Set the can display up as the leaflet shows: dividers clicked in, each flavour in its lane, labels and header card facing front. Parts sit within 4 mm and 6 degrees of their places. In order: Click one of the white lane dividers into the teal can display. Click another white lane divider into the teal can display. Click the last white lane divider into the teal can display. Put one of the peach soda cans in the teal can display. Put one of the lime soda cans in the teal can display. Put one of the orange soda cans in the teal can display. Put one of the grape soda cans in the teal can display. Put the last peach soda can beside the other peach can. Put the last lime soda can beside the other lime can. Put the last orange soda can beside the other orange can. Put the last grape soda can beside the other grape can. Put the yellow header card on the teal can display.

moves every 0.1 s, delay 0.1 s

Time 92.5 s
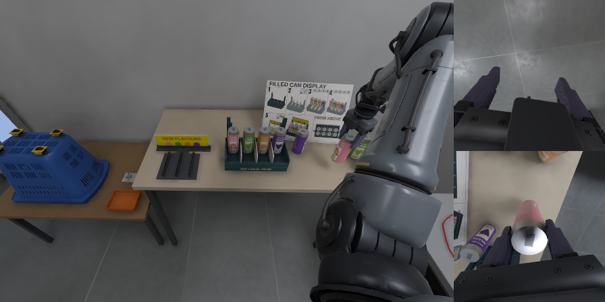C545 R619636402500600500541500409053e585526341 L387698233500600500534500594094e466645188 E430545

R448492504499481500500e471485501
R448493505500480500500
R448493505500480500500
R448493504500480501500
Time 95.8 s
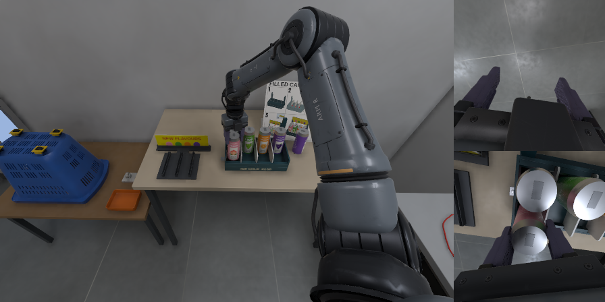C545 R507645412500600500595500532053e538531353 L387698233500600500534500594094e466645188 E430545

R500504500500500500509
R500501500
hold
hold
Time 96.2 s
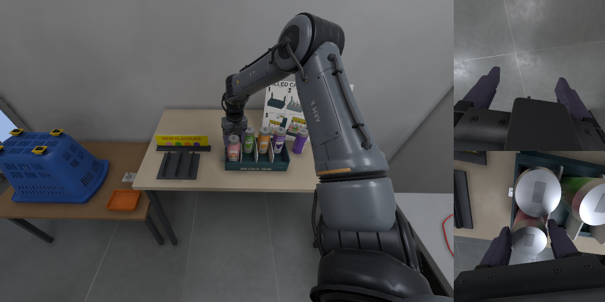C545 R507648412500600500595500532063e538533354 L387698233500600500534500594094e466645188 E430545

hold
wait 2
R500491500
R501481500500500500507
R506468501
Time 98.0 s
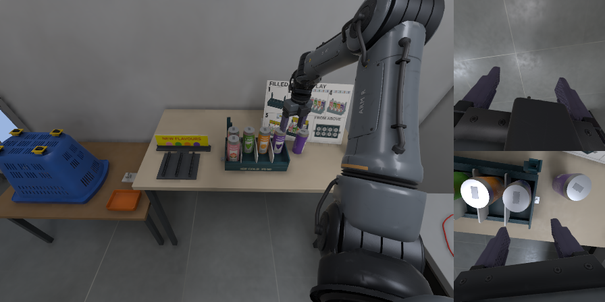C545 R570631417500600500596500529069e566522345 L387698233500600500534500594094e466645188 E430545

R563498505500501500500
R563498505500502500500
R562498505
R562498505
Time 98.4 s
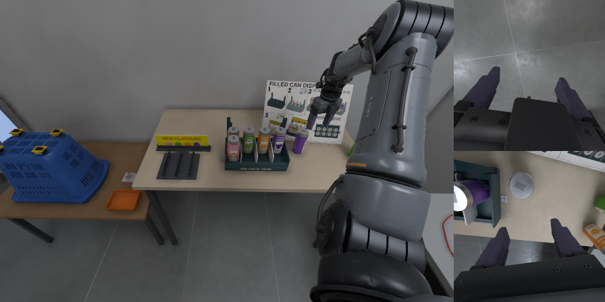C545 R598630420500600500596500527069e576527346 L387698233500600500534500594094e466645188 E430545

R562498505500501499500
R557498505
R549499504
R535499503501501500500
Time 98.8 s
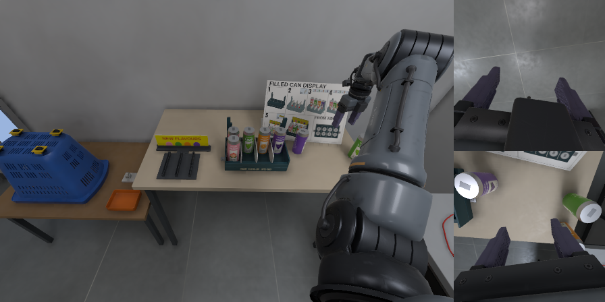C545 R625629422500600499597500526069e586539348 L387698233500600500534500594094e466645188 E430545

R522500502
R510500501
R503500500
hold
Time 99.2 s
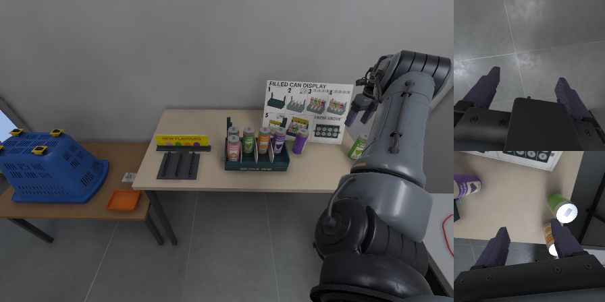C545 R636629422500600500597500525069e591546349 L387698233500600500534500594094e466645188 E430545

hold
B499500500
B491497500
B477492500
B465488500
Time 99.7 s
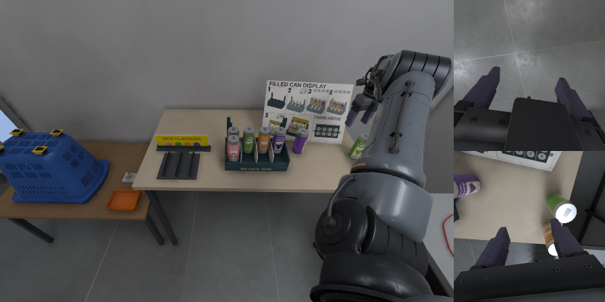C545 R635629422500600500597500525069e591546349 L386698233500600500534500594094e466645188 E430545

B460486500
B464488500
B476492500
hold
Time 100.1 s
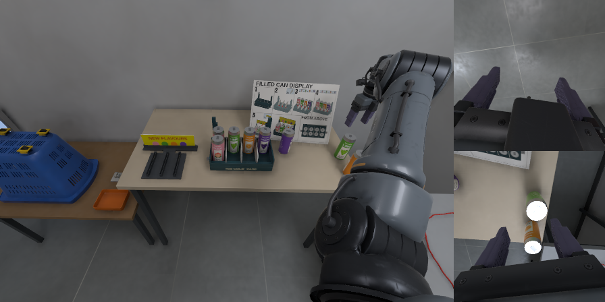C545 R636628422500600500597500525069e590546349 L388698233500600500534500594094e465645188 E430545

hold
hold
hold
hold
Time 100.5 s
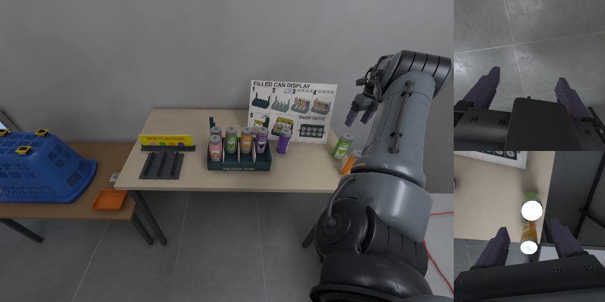C545 R635629422500600500597500525069e591546349 L386698233500600500534500594094e466645188 E430545

hold
hold
R501506503
R504514506
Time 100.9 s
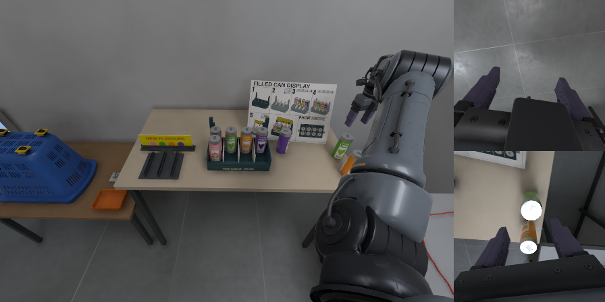C545 R636629422500600500597500525069e591546349 L387698233500600500534500594094e466645188 E430545

R502525504
R500532501
R500529500
R500520500
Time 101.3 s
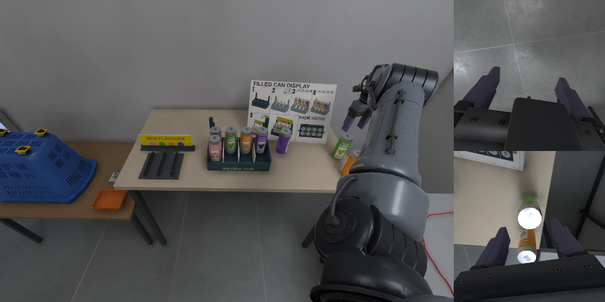C545 R637639424500600500597500525069e592554351 L387698233500600500534500594094e466645188 E430545

R501509500
R500503500
hold
hold
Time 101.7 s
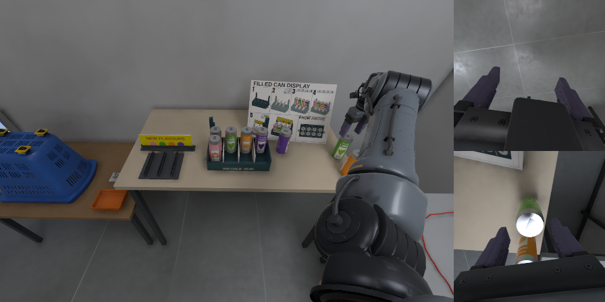C545 R637644424500600500597500525069e592557352 L387698233500600500534500594094e466645188 E430545

R501505500
R501512500
R500520500
R500524500
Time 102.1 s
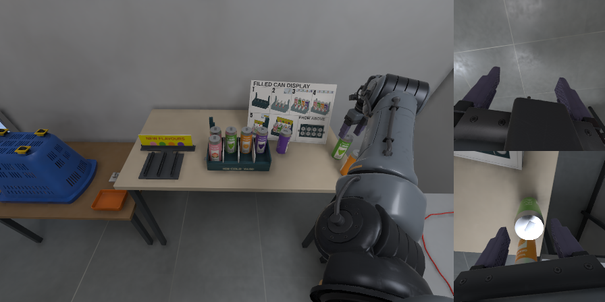C545 R637648424500600500597500525069e593559352 L387698233500600500534500594094e466645188 E430545

R500521501
R500514501
R500506500
hold
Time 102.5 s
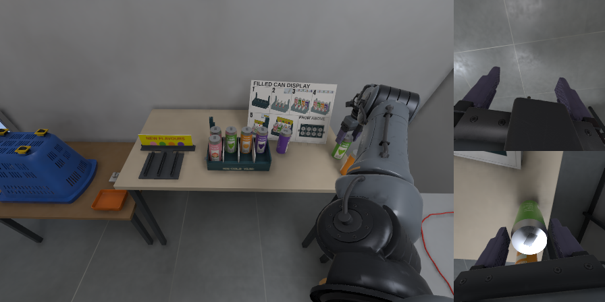C545 R637655424500600500597500525069e593566353 L387698233500600500534500594094e466645188 E430545

R500500500
R500500500500500500478
hold
hold
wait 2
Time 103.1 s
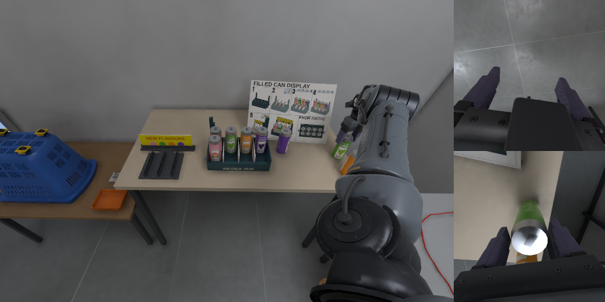C545 R637656424500600500597500525059e593566353 L387698233500600500534500594094e466645188 E430545

hold
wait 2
R499492500500500500490
R496484499
R487480498
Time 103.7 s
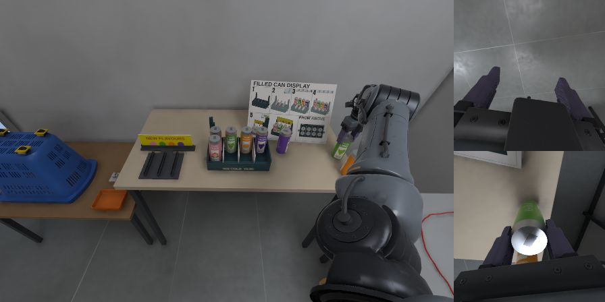C545 R636655424500600500597500525053e593565353 L387698233500600500534500594094e466645188 E430545

R476479496500498500500
R465481493500497500500e489459495
R455485491500496500500
R449488490499496501500
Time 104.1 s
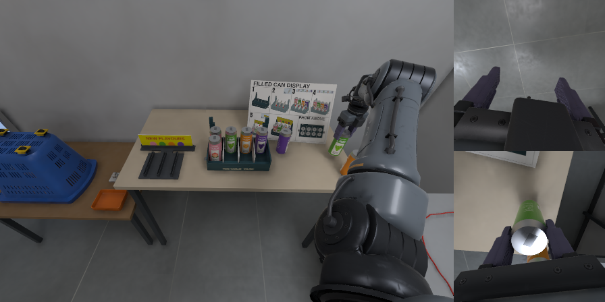C545 R627646422500600500596499527053e589549351 L387698233500600500534500594094e466645188 E430545

R448489490499496501500
R448489490500496501500
R449489490500496500500
R449489489500496500500
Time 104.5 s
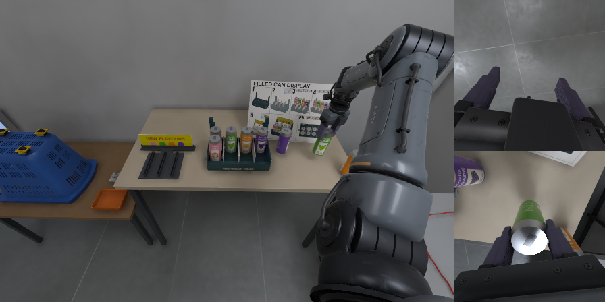C545 R604642417500600500594500533053e582534348 L387698233500600500534500594094e466645188 E430545

R449489489500496501500
R449489490499496501500
R449489490499496500500
R449489491500496500500
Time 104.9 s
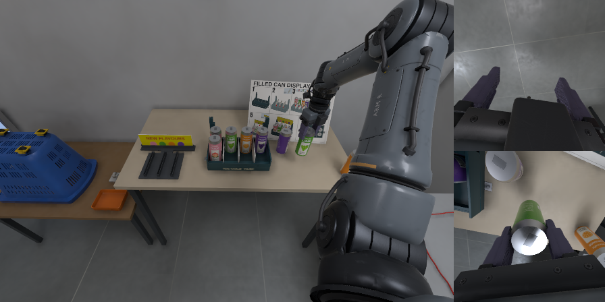C545 R582637413500600500592500539053e575524344 L387698233500600500534500594094e466645188 E430545

R449489492500496500500
R448489494500496501500
R448489496500496501500
R448489498500496500500
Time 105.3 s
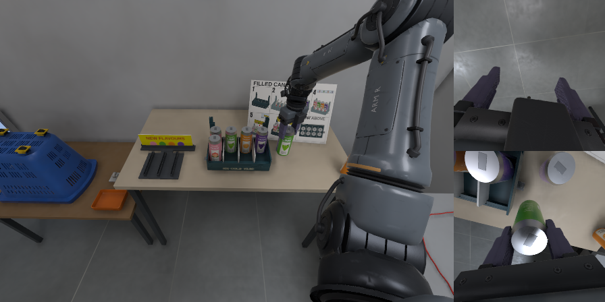C545 R559633409500600500590500545053e568519342 L387698233500600500534500594094e466645188 E430545

R448489499500496500500
R448489501500496501500
R448489503500496501500
R448489505500496500500
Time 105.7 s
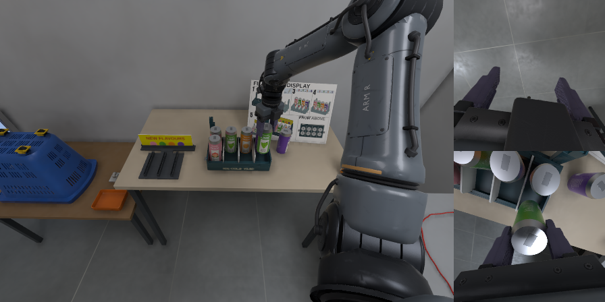C545 R536628408500600500587500550053e559518343 L387698233500600500534500594094e466645188 E430545

R448489505500496500500
R451493505500496500500
R456501505500496500500
R468508503
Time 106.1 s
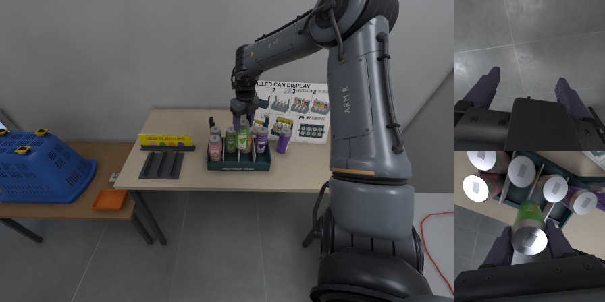C545 R513625410500600500583500555053e547519346 L387698233500600500534500594094e466645188 E430545

R484513501500499501500
R495511501
R500506501
R500500501
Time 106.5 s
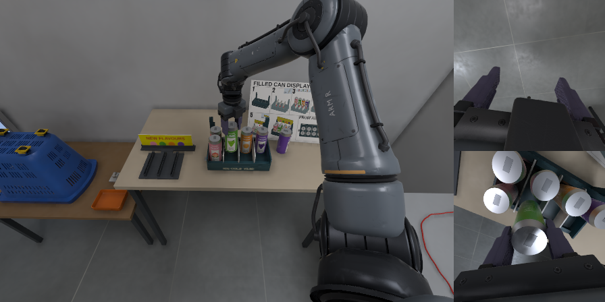C545 R504629411500600500582500557053e541524349 L387698233500600500534500594094e466645188 E430545

hold
hold
R500507502
R500515503
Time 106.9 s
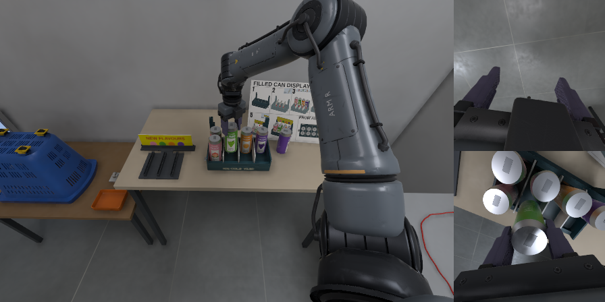C545 R504630411500600500582500557053e541524349 L387698233500600500534500594094e466645188 E430545

R500524503
R500529504
R501528503
R500522501
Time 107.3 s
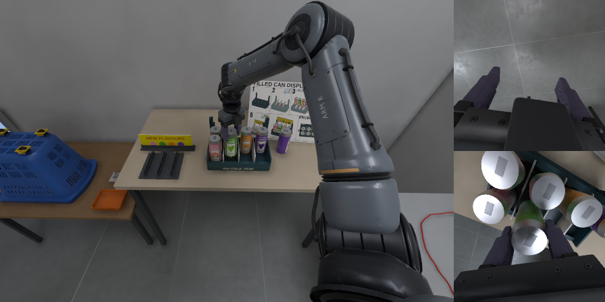C545 R504640413500600500582500557053e539530353 L387698233500600500534500594094e466645188 E430545

R500515500
R500511500500500500510
R500505500500500500509
hold
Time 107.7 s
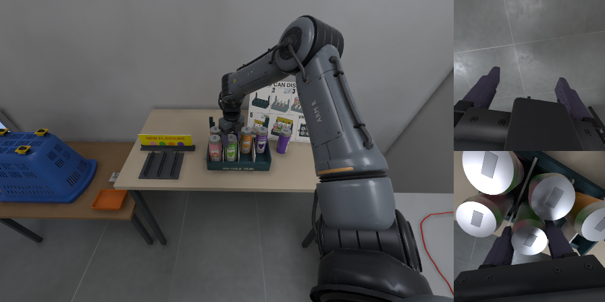C545 R504648413500600500582500557053e539534355 L387698233500600500534500594094e466645188 E430545

R500500500
hold
hold
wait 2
R500492500
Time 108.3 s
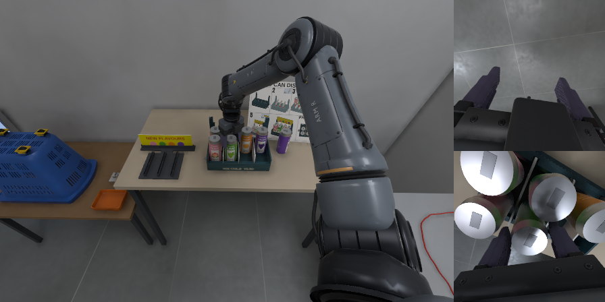C545 R504648413500600500582500557062e539535355 L387698233500600500534500594094e466645188 E430545

R502482500500500500507
R509471500
R520466498500502500500
R537475496500504500500
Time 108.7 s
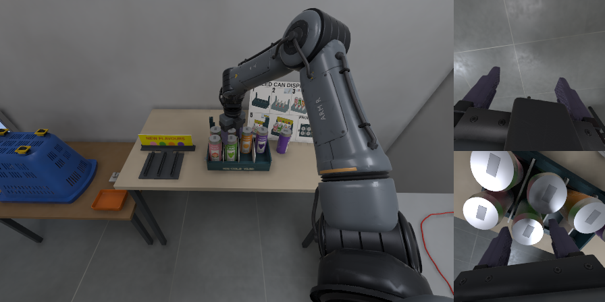C545 R506641413500600500582500557068e541530353 L387698233500600500534500594094e466645188 E430545

R552488494500506499500e531482488
R559497492500507499500
R560500493500507500500
R560502493499507500500
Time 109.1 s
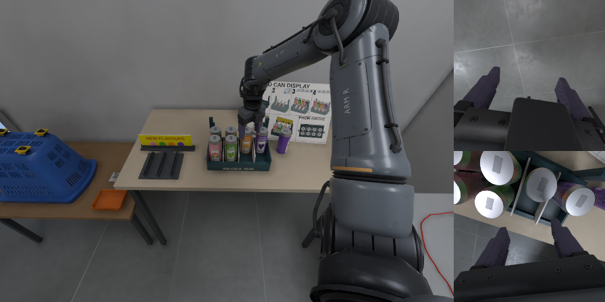C545 R526634410500600500587500550069e554522348 L387698233500600500534500594094e466645188 E430545

R560502493499507500500
R560501493500507500500
R560501493500506499500
R560501493500506499500
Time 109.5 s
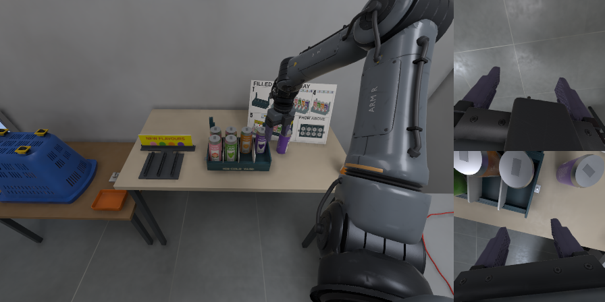C545 R553634407499600500591501541069e568520343 L387698233500600500534500594094e466645188 E430545

R560502493500507500500
R560502493500507500500
R560501493500507499500
R560501494500507499500
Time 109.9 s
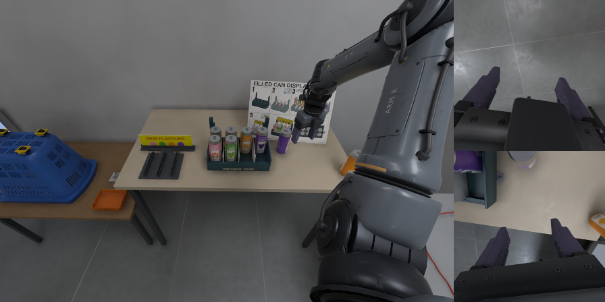C545 R580635404499600500595501531069e578519338 L387698233500600500534500594094e466645188 E430545

R560501494500507500500
R560501493500507500500
R560501493500506500500
R560502493500506500500
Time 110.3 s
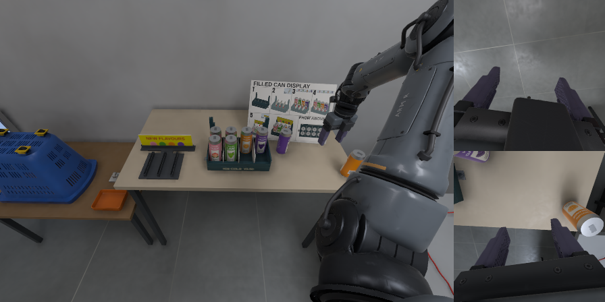C545 R606636401500600500598500521069e586522336 L387698233500600500534500594094e466645188 E430545

R558503493500507499500
R549509494500506499500
R539515496500504500500
R522518498500502500500
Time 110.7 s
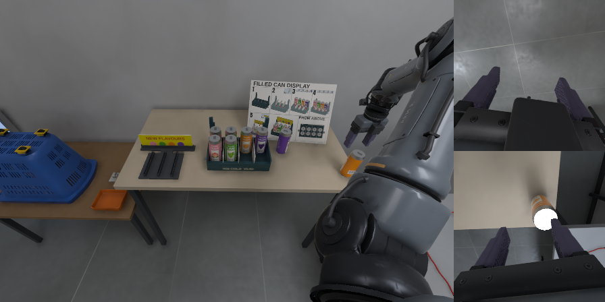C545 R631638398500600500599500511069e594528336 L387698233500600500534500594094e466645188 E430545

R508515499
R501509500
hold
hold
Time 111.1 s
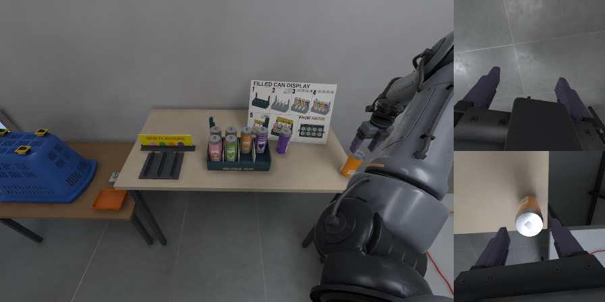C545 R637644397500600499600500510069e598534337 L387698233500600500534500594094e466645188 E430545

hold
R499506500
R499513500
R500520500
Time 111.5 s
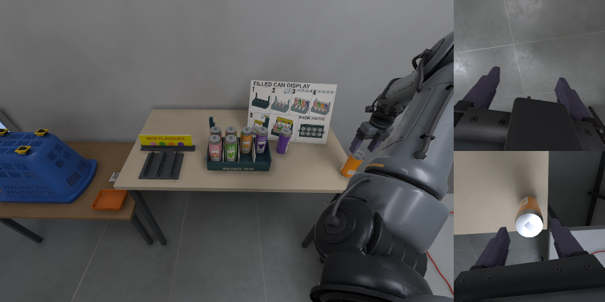C545 R637645397500600500600500510069e598535338 L387698233500600500534500594094e466645188 E430545

R501523500
R500520500
R500513500
R500507500
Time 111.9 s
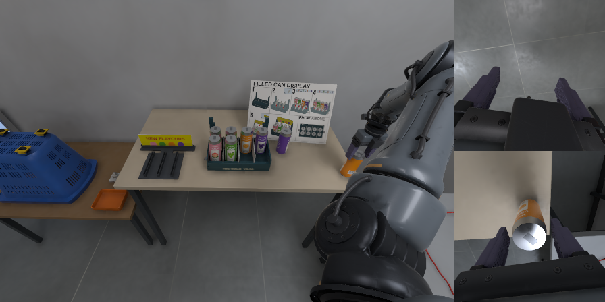C545 R637654397500600499600500510069e599540340 L387698233500600500534500594094e466645188 E430545

hold
hold
R500500500500500500478
hold
hold
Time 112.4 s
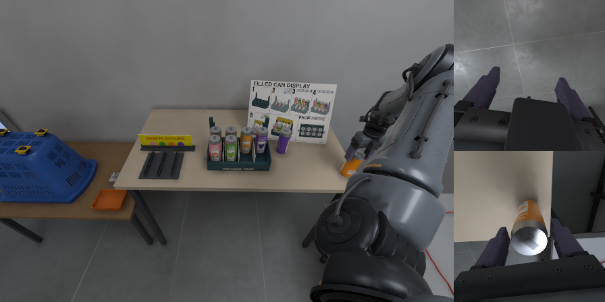C545 R637656397500600500600500510069e600541340 L387698233500600500534500594094e466645188 E430545

hold
hold
hold
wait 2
R492498501500496500490
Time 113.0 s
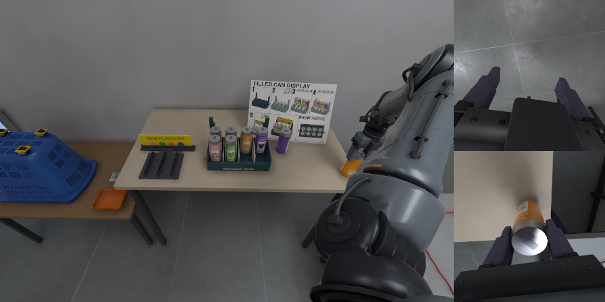C545 R637656397500600500600500510053e600541340 L387698233500600500534500594094e466645188 E430545

R483495502500490500500
R471490504501482500500
R460487505500476500500
R452485506500472500500
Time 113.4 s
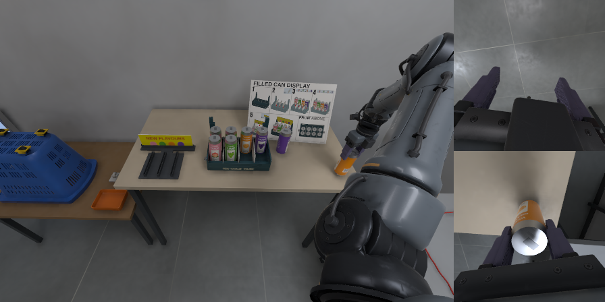C545 R627653398500600500596500529053e596537341 L387698233500600500534500594094e466645188 E430545

R449484507500470500500
R448483507500469500500
R448484506500469501500
R448484506500469501500
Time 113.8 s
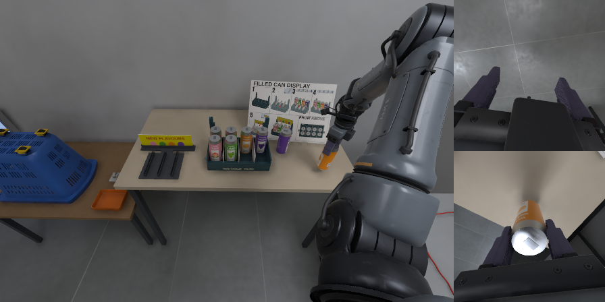C545 R605646401501600500572499569053e584527342 L387698233500600500534500594094e466645188 E430545

R448484507500469500500
R449484507499469500500
R449484506499469500500
R448484506500469501500
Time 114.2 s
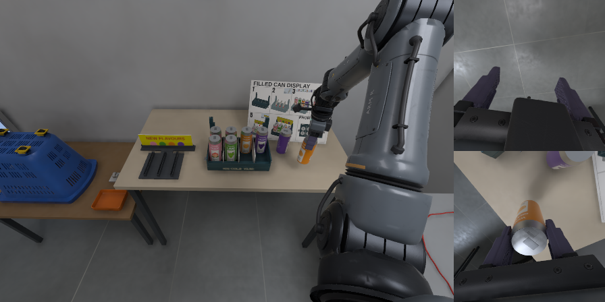C545 R582640404501600500532500595053e570520343 L387698233500600500534500594094e466645188 E430545

R448484507500469501500
R448484507500469500500
R448484507500469500500
R448484506500469500500
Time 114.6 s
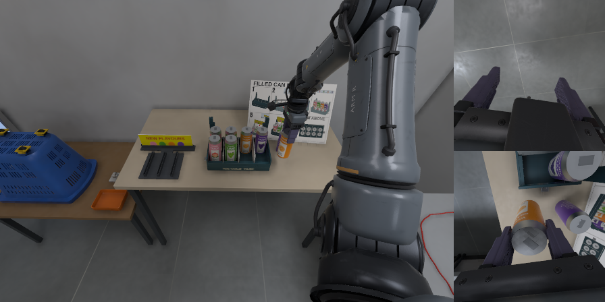C545 R559633407500600500485500599053e557515342 L387698233500600500534500594094e466645188 E430545

R449484506500470500500e478496497
R449484507500470501500e488498498
R449486507500469501500e492501500
R453492506500472500500e492505504
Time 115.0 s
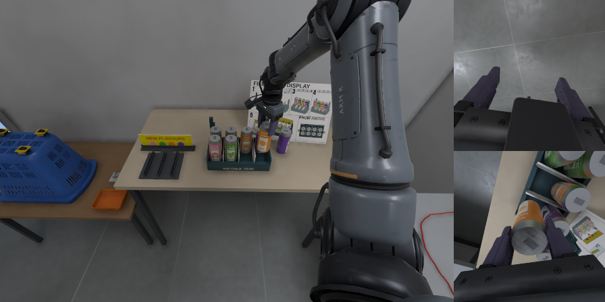C545 R536627409500600500442500581053e546514340 L387698233500600500534500594094e466645188 E430545

R460500505500476500500e492508507
R476509503500485501500e498510509
R491513502e504509509
R499509500e505506506
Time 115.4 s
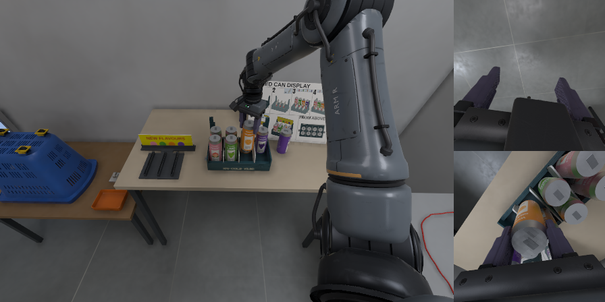C545 R522628411500600500420500561053e544517343 L387698233500600500534500594094e466645188 E430545

R500502500501500500500e502502502
Re501500500
R500499501500500500500
hold
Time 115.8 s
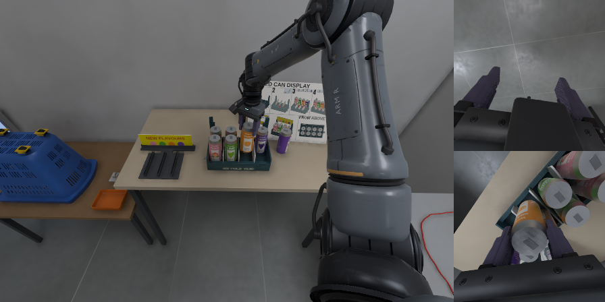C545 R522630411500600500420500560053e545518345 L387698233500600500534500594094e466645188 E430545

R501500500
R500506501
R500514503500499500500
R501523504
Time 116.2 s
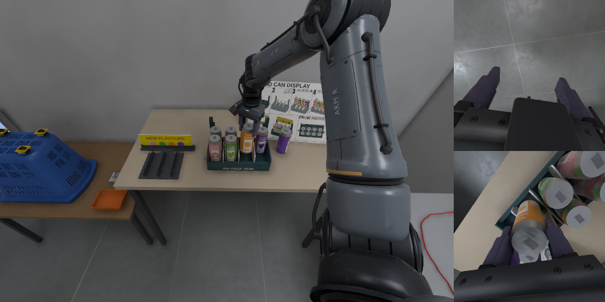C545 R522632411500600500420500560053e545519345 L387698233500600500534500594094e466645188 E430545

R501529504
R501528502
R500522501
R500515501
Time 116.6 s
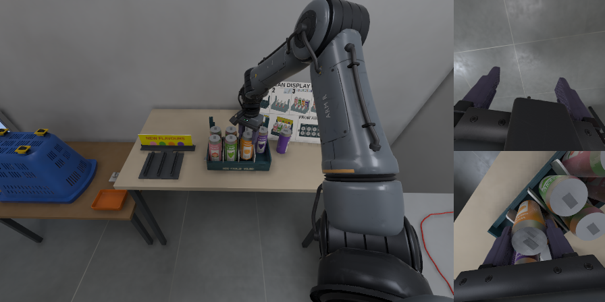C545 R522644412500600500420500560053e544526351 L387698233500600500534500594094e466645188 E430545

R500510500500500500510
R500505500500500500509
hold
hold
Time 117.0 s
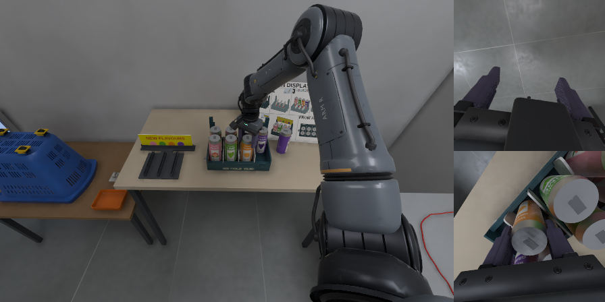C545 R522648412500600500420500560053e543529353 L387698233500600500534500594094e466645188 E430545

hold
hold
hold
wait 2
R500493500
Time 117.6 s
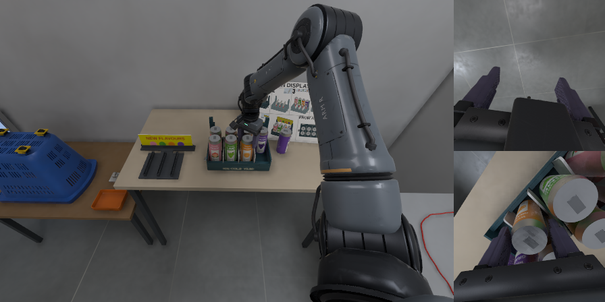C545 R522648413500600500420500560062e543529352 L387698233500600500534500594094e466645188 E430545

R500484500
R502473501
R507465503500503500507
R520466510500509500500
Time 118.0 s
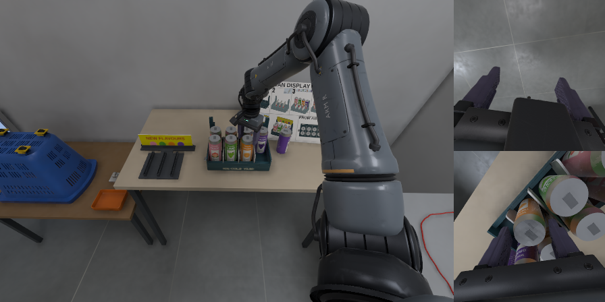C545 R523641413500600500420500560062e544525350 L387698233500600500534500594094e466645188 E430545

R536474517500515500500
R546488521500518500500
R550499522499520500500
R551504523499521500500
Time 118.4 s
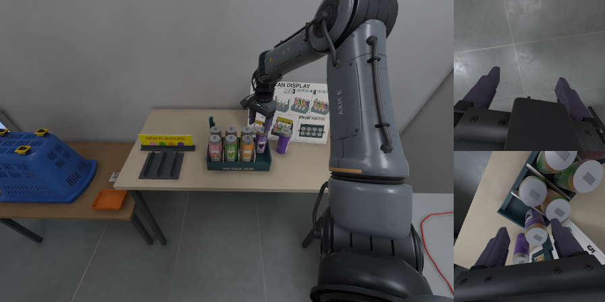C545 R536630419500600500433499574069e551522348 L387698233500600500534500594094e466645188 E430545

R551505523500521499500
R550507522501521499500
R546510521501519500500
R534519516500514500500
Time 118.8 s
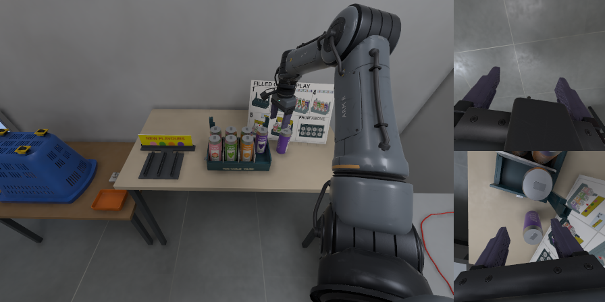C545 R559632429500600500460500592069e560530353 L387698233500600500534500594094e466645188 E430545

R521526510500508500500
R509524504500504500500
R503517501
R500508501
